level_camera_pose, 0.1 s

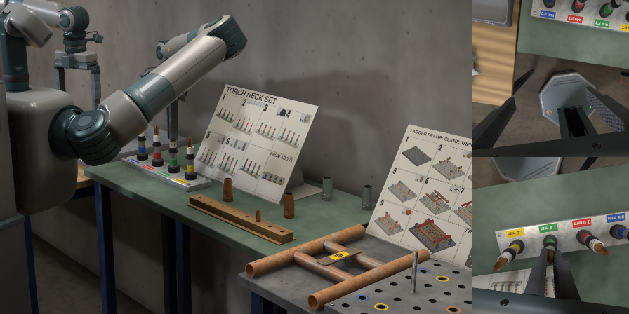R -199 619 2295, -1 100 0, -38 0 93, 12. L -472 516 2253, 0 100 0, 83 0 -55, 128. Base. Camera 757, 0 29 96, 100 1 0
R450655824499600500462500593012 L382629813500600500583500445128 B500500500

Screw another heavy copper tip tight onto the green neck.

R450655824500600500520500598007
